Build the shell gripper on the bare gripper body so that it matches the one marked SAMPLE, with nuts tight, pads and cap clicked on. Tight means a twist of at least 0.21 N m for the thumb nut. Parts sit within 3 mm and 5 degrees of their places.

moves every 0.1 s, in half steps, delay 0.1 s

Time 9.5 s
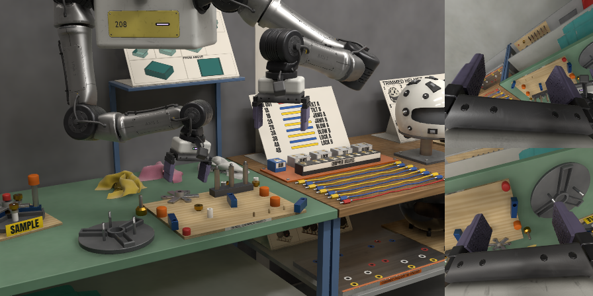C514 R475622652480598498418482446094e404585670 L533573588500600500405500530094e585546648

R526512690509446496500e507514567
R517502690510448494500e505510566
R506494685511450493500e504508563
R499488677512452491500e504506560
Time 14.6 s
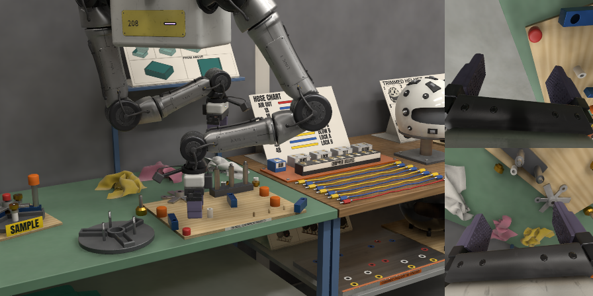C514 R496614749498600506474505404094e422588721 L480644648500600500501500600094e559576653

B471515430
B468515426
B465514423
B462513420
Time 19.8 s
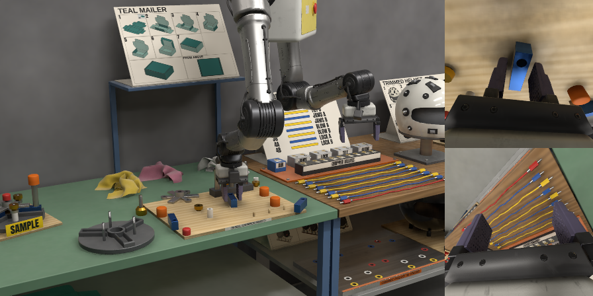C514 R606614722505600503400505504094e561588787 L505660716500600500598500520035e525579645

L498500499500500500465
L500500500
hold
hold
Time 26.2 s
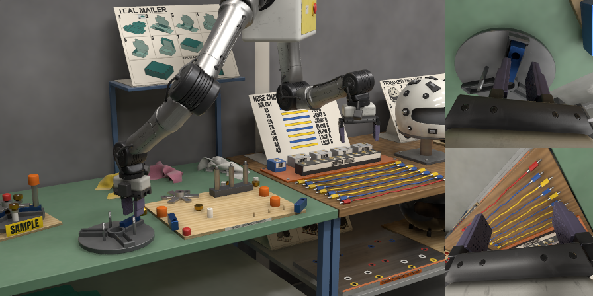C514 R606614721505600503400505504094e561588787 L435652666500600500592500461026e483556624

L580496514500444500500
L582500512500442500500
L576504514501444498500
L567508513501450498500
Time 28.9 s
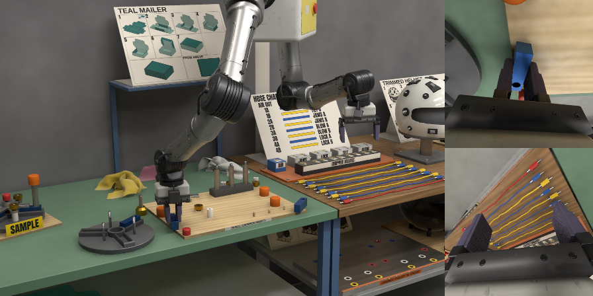C514 R606614721505600503400505504094e561588787 L462660671500600500597500525020e502562622

L500492500
L500484500
L498480499
L498482499
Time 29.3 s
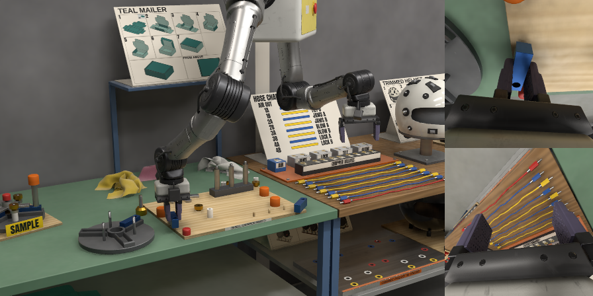C514 R606614721505600503400505504094e561588787 L462658671500600500597500525019e502561621

L500488500
hold
hold
hold
L499486497
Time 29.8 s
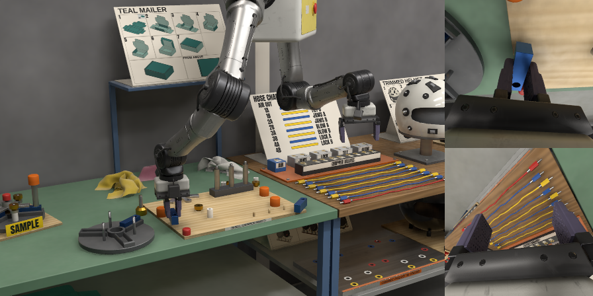C514 R606614721505600503400505504094e561588787 L462656671500600500597500525019e502559620

L495470492500498500500
L476454474500494500500
L454446453500488500500e487460468
L434448431500484500500
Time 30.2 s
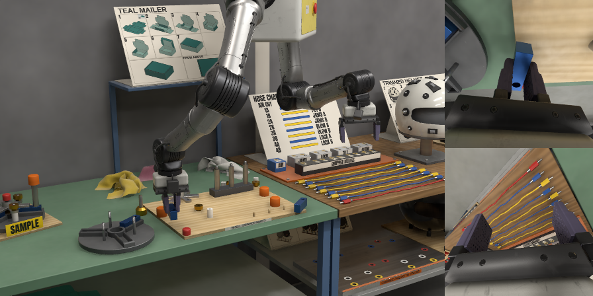C514 R606614722505600503400505504094e561588787 L460650668500600500596500527019e501556617

L425460419498480499500
L418474412498478499500
L417486414500478500500
L424508421499480502500
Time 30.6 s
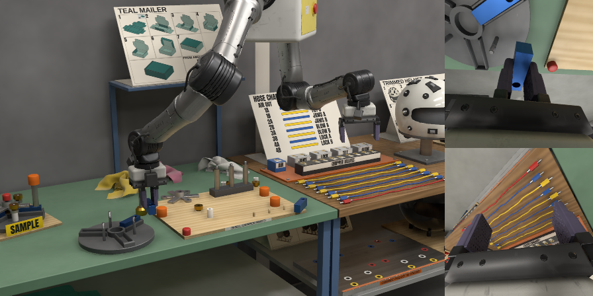C514 R606614721505600503400505504094e561589787 L445642652501600499592499540019e496547611

L438528434499484502500
L465546462500490500500
L486554484
L499546497
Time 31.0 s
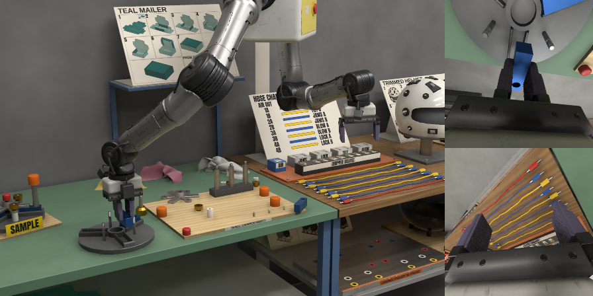C514 R606614721505600503400505504094e561589787 L432646639501600500586499551019e491550615

L502532501
L500514500
hold
hold
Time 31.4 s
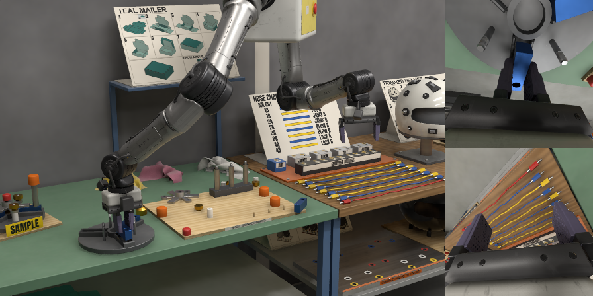C514 R606614721505600503400505504094e561589787 L431654638501600500586500551019e491555619

L501502498
L499504497500502500500
L499506497
L500506500
L499504502
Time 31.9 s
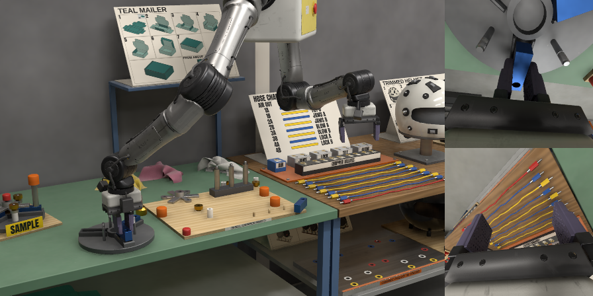C514 R606614721505600503400505504094e561589787 L431655638501600500587500550019e491555620

L498502503
L498504503500500500500
L499508502
L500510500
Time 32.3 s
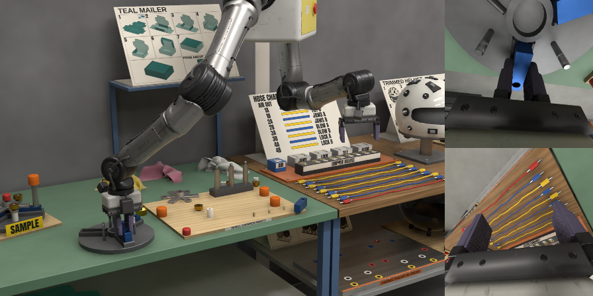C514 R606614721505600503400505504094e561589787 L431655638501600499587500550019e490556620

L500512500
L500512500
L500508500
L501504498
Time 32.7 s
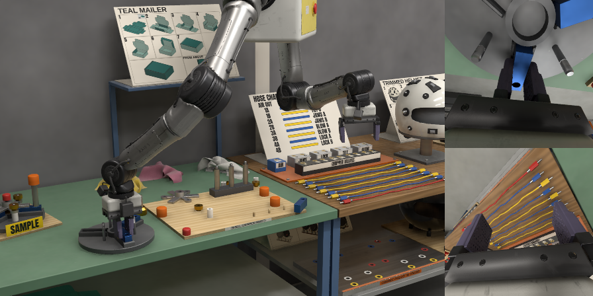C514 R606614721505600503400505504094e561589787 L431658639501600499587500550019e490558622

hold
hold
L501502498498500499515
L501502498498500499507
hold
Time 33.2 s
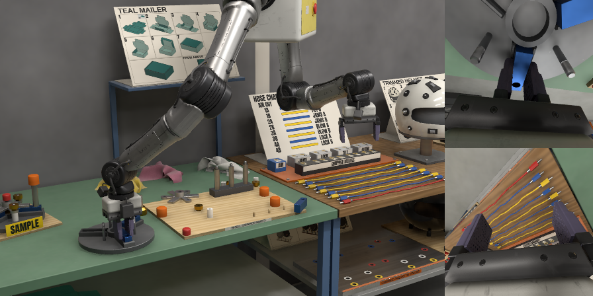C514 R606614721505600503400505504094e561589787 L431658638500600500587500550019e490558622

hold
hold
L499500502
L499490502
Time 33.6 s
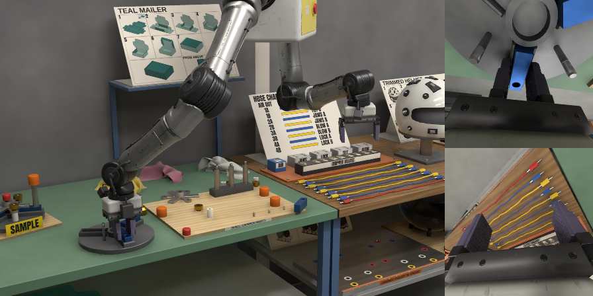C514 R606614721505600503400505504094e561589787 L431659638501600499587500550026e490558622

L500474500
L519458507500504500500
L551448524500512500500
L584452542500518500508
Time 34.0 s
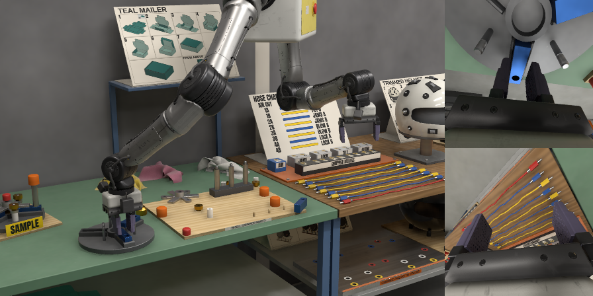C514 R606614721505600503400505504094e561589787 L432654639501600499587500549026e491555619

L606466556502522501500
L619478562503524499500
L623486564501526498500
L623490564501526498500
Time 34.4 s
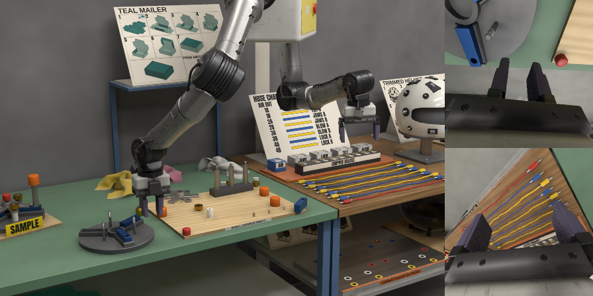C514 R606614721505600503400505504094e561589787 L453646649500600499594500535034e499545609

L623494564500526500500
L623498564500526500500
L623500564503526499500
L623502564501526498500
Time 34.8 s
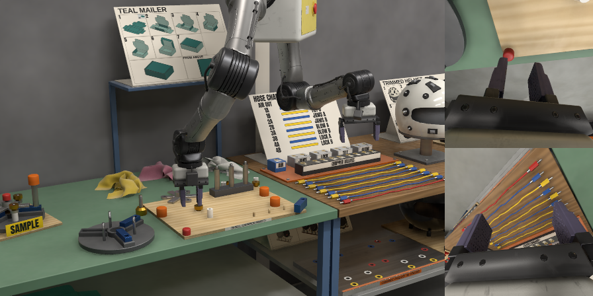C514 R606614721505600503400505504094e561589787 L479644663500600499599500517034e508545607

L623504564500526500500
L623506564500526500500
L621506563501526498500
L621508563501526498500
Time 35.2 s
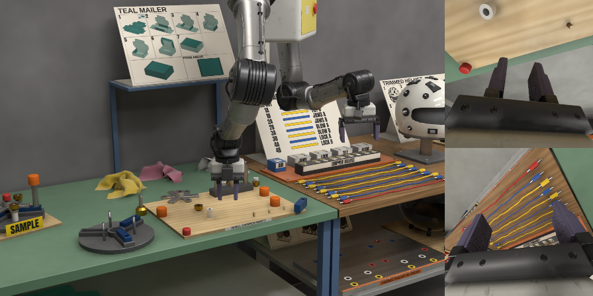C514 R606614721505600503400505504094e561589787 L505645676500600499600500498034e520551611

L621510563500526500500
L624512562500526500500
L624514562500526500500
L618518561500524500500
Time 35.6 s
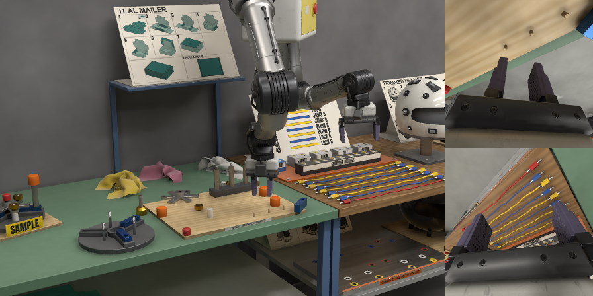C514 R606614721505600503400505504094e561589787 L531647689500600499598500478034e535559619

L612522559500522500500
L590522548501518498500
L559522529501512498500
L528518512500508500500
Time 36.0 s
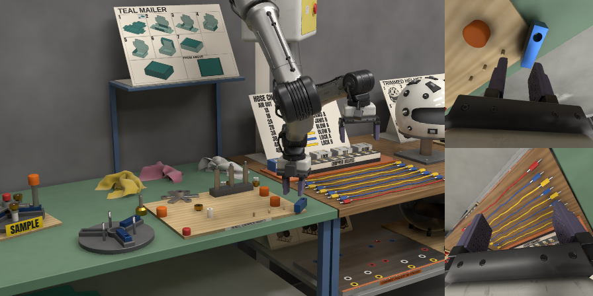C514 R606614722505600503400505504094e561589787 L554651701500600500593500463034e548565630

L510510504
L502502501
hold
hold
hold
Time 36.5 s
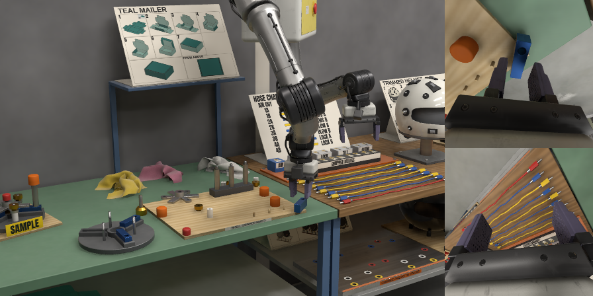C514 R606614721505600503400505504094e561589787 L558653702500600500592500460034e550566632

L500514500
L500528500
L502532501
L500528500
